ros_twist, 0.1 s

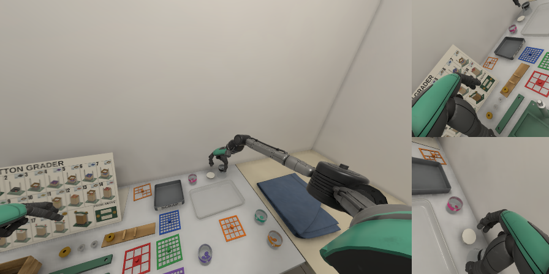R 606 -329 116, -1 1 -100, 85 52 0, 66, tips 15 6 125, 24 86 126, 6 88 125, -10 40 66, -21 39 59. L 403 269 251, 1 0 -100, -87 49 -1, 96, tips 15 12 123, 24 -105 124, 6 -106 125, -10 -40 66, -22 -39 60. Base. Camera 105 -36 617, 80 -35 -48, -39 -92 2

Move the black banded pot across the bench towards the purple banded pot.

right_twist: {linear: {x: 0.092, y: -0.115, z: -0.036}, angular: {x: -0.05, y: 0.04, z: -0.58}}
right_gripper: {position: 0.059}
right_thumb: {thumb_x: -0.001, thumb_y: -0.018, thumb_z: 0.001}
right_index: {index_x: 0.000, index_y: -0.009, index_z: 0.001}
right_middle: {middle_x: 0.000, middle_y: -0.022, middle_z: 0.001}
right_ring: {ring_x: 0.000, ring_y: 0.000, ring_z: 0.030}
right_little: {little_x: 0.006, little_y: -0.004, little_z: 0.013}
left_twist: {linear: {x: 0.000, y: 0.000, z: 0.000}, angular: {x: 0.00, y: 0.00, z: 0.00}}
left_gripper: {position: 0.096}
left_thumb: {thumb_x: 0.000, thumb_y: 0.000, thumb_z: 0.000}
left_index: {index_x: 0.000, index_y: 0.000, index_z: 0.000}
left_middle: {middle_x: 0.000, middle_y: 0.000, middle_z: 0.000}
left_ring: {ring_x: 0.000, ring_y: 0.000, ring_z: 0.000}
left_little: {little_x: 0.000, little_y: 0.000, little_z: 0.000}
cmd_vel: {linear: {x: 0.000, y: 0.000}, angular: {z: 0.00}}
